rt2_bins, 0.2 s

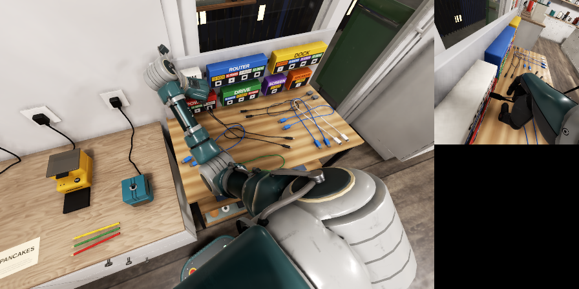R 592 -278 178, 34 -11 -94, -34 -94 -1, 10, tips 17 29 107, 18 65 108, 6 43 73, -10 40 65, -21 39 59. Base. Head -34 57. Camera 111 -42 664, 44 -30 -84, -57 -83 0

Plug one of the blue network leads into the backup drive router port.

0 128 128 128 128 128 128 231 128 128 128 128 127 128 128 128 128 128 128 128 128 128 128 128 128 128 128 128
